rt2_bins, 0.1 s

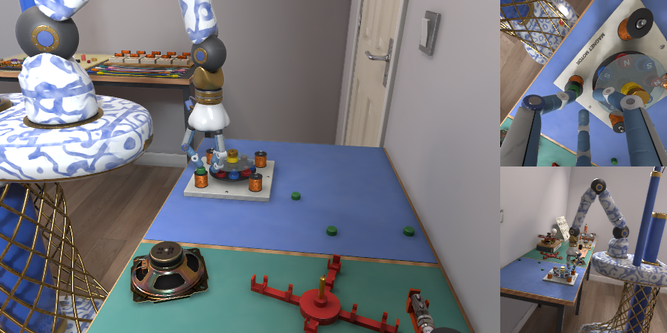R 361 58 73, -3 -1 -100, 98 22 -3, 31, tips 0 -21 144, 21 12 146, -22 13 147. Base. Camera 547 -768 471, -10 90 -44, 99 11 1

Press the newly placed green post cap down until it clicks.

0 130 127 135 128 128 128 188 128 128 128 128 128 128 128 128 128 128 128 128
